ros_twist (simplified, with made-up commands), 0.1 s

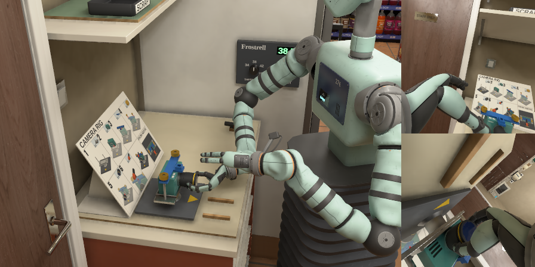R 483 -95 102, 92 -38 -1, 37 91 -19, 42, tips 15 12 105, 18 68 106, 3 67 106. L 435 88 294, 26 -86 -45, -95 -16 -25, 81, tips 13 10 103, 18 -89 104, 3 -89 105. Base. Camera 695 1130 952, -17 -86 -48, -98 20 -1

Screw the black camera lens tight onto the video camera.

right_twist: {linear: {x: 0.000, y: 0.000, z: 0.000}, angular: {x: 0.00, y: 0.00, z: 0.00}}
right_gripper: {position: 0.028}
right_thumb: {thumb_x: 0.008, thumb_y: -0.061, thumb_z: 0.020}
right_index: {index_x: 0.010, index_y: 0.036, index_z: 0.004}
right_middle: {middle_x: 0.005, middle_y: 0.028, middle_z: 0.003}
left_twist: {linear: {x: 0.000, y: 0.000, z: 0.000}, angular: {x: 0.00, y: 0.00, z: 0.00}}
left_gripper: {position: 0.081}
left_thumb: {thumb_x: 0.000, thumb_y: 0.000, thumb_z: 0.000}
left_index: {index_x: 0.000, index_y: 0.000, index_z: 0.000}
left_middle: {middle_x: 0.000, middle_y: 0.000, middle_z: 0.000}
cmd_vel: {linear: {x: 0.000, y: 0.000}, angular: {z: 0.00}}
